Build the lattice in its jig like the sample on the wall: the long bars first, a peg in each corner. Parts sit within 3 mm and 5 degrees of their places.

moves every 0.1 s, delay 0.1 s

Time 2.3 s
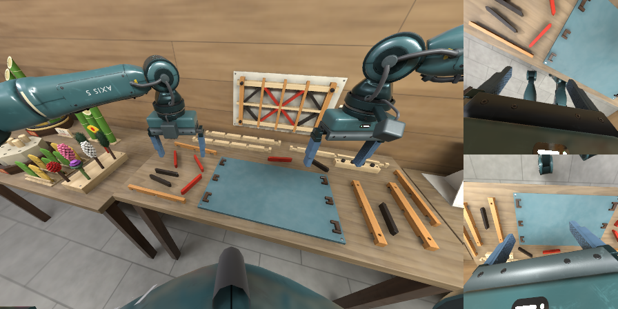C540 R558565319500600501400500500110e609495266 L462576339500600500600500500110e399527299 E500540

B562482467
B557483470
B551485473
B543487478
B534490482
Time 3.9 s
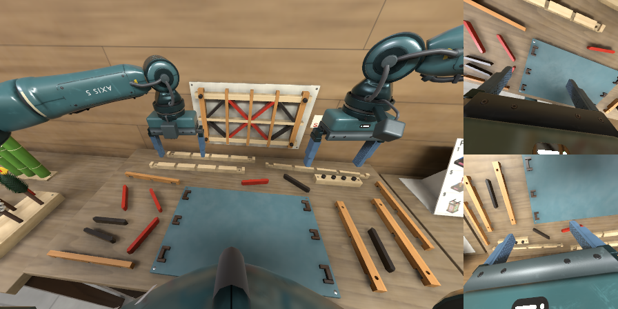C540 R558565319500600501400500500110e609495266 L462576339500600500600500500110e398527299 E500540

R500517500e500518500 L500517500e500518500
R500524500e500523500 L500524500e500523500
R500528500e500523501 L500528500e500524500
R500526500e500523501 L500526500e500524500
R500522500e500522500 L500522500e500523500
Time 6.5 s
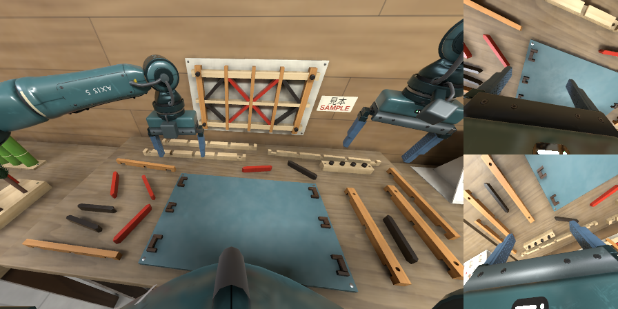C540 R587558322499599512413493548110e621501246 L462576339500600500600500500110e399527299 E500540

R542501495503524506500e514521476
R540505493502524507500e514524478
R537509493501523508500
R534514493500523509500
R529519494499522509500e511532488
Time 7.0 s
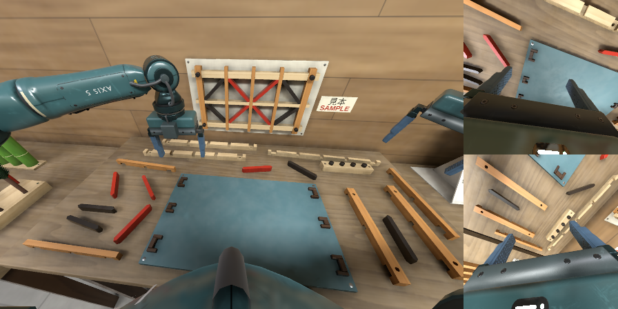C540 R608560319492598518443481580110e628515235 L462576339500600500600500500110e398527299 E500540

R523522497498521510500e510535492
R516525499497519510500e508534499
R510527502496517510500e507535504
R504528505495515509500e505533510
R497528509494513509500e504531515
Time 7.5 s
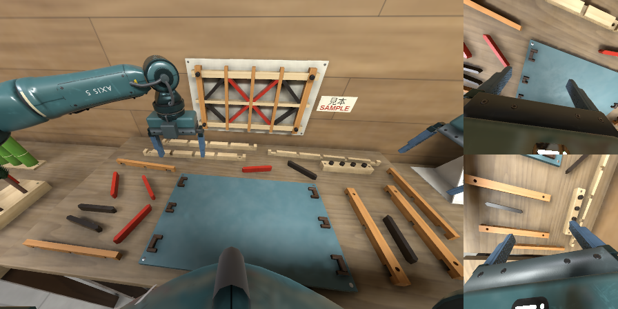C540 R618573318480596518478477595110e632533235 L462576339500600500600500500110e398527299 E500540

R492527512493512508500
R488523516493510506500e499527524 Le500500499
R484521518493508504500e498523527
R481516520494506502500e496517529
R480513520493505500500e494512531
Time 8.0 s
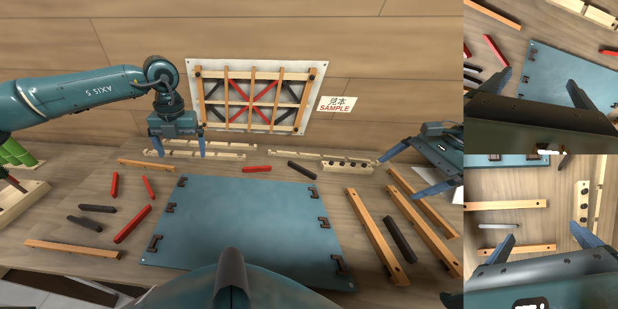C540 R611586327472595510500489599110e631546247 L462576339500600500600500500110e398527299 E500540

R481508520494505499500e493506531
R481504521495504497500e492501530
R482502520495504495500e491499529
R484499519496503494500e491495527
R486496518497503494500e490492527
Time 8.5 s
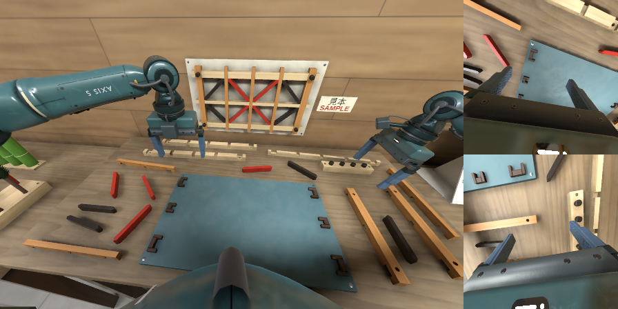C540 R602589336477597503507498600110e627546263 L462576339500600500600500500110e399527299 E500540

R488493516497503493500e490490524
R490492515498503492500e490489522
R493492514499503492500e491489519
R494491512499503493500e491488515 Le500500500
R496491510500503493500e492488513
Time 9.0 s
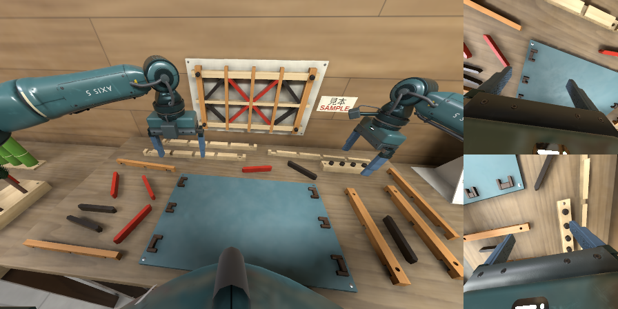C540 R597584345491600500513502599110e622541274 L462576339500600500600500500110e399527299 E500540

R497491508500503493500e493489511
R498492507500502495500e494492509
R499493505500502496500e496493505
R500496503500501497500e497494504
R499498502
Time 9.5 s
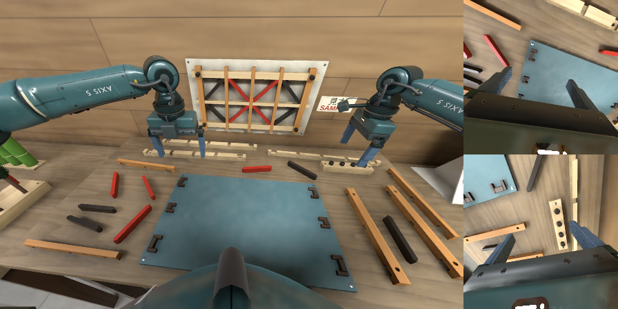C540 R596581348499600500516500599110e619536278 L462576339500600500600500500110e398527299 E500540

hold
R500500500
hold
hold
R501500510500500500460 L499500507500495499460
R502501522500500500460 L497500515500490498460
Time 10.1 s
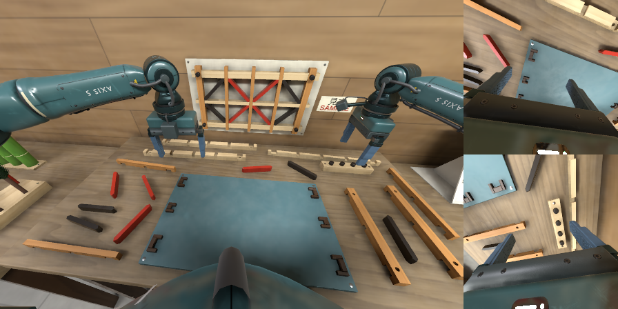C540 R596580350500600500516500599105e618536280 L461576340500600500600500502104e399527300 E500540

R502506532500500500460 L496500522500486497460
R502512535501500500460 L496500525501483496460
R502521529501500499460 L496500526501482495460
R502528519501500499460 L495500526501482496460
R501527509500500500463 L495500527502482496468
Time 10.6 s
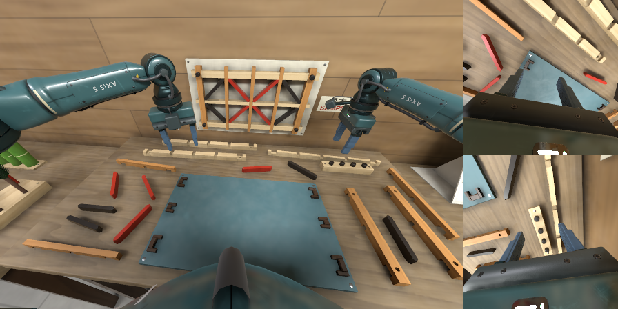C540 R597589364500600500516500599060e609538291 L459576353507600502595493531059e401529301 E500540

R501520504 L495499528502482496500
R500510501 L494499527502482496500
R500504500 L494500527503482497500
L495500527503482497500
L495500527503482497500
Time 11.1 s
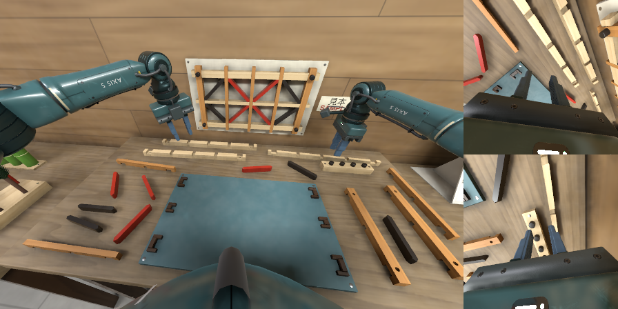C540 R598594365500600500516500599032e608541291 L456576367511599509579486560036e404530303 E500540

L494499528503482497500
L494500527503482497500
L494500528503482497500
L494502527504482497500
L495508525504482498500
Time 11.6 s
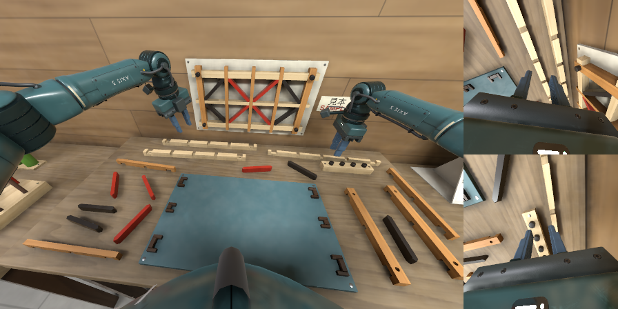C540 R598594365500600500516500599032e608541291 L453576381512598518555478581036e410531306 E500540

L495514522504482498500
L496519518504482498500
L497523513504482498500
L497524508504482499500
L498524505504483499500
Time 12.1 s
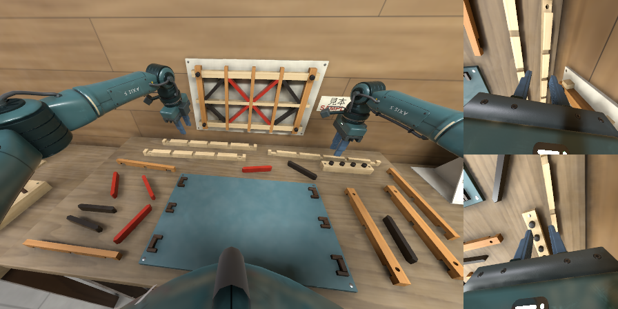C540 R598594365500600500516500599032e608541291 L451587390507596529522470593036e413535308 E500540

L498520503504486499500
L499516502503490500500
L500508501501494500500
hold
L500500500
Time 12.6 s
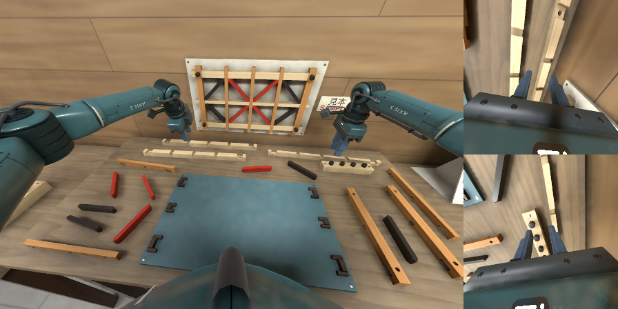C540 R598594365500600500516500599032e608541291 L451593391503595533509467594036e412538307 E500540

hold
L500500502
L501501511
L503505520
L503517522
L502527519500501501500
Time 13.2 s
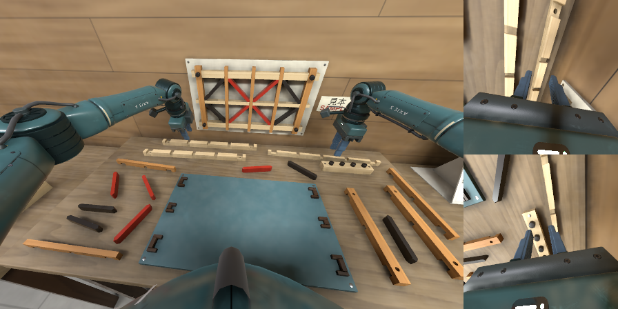C540 R598594365500600500516500599032e608541291 L452594396504595532510467594036e420540310 E500540

L501530512
L501528505
L500522501
L499515500
L500508500
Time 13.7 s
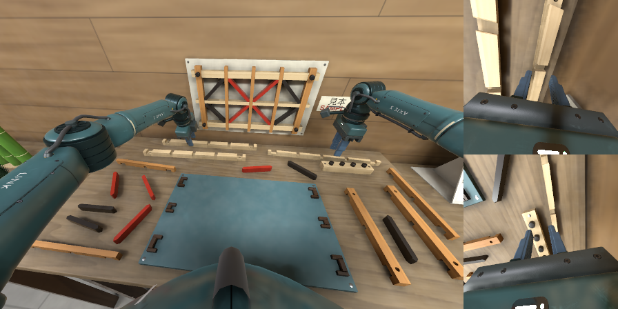C540 R598594365500600500516500599032e608541291 L452608400503595532511468594036e427547312 E500540

hold
hold
L500500500500500500464
hold
hold
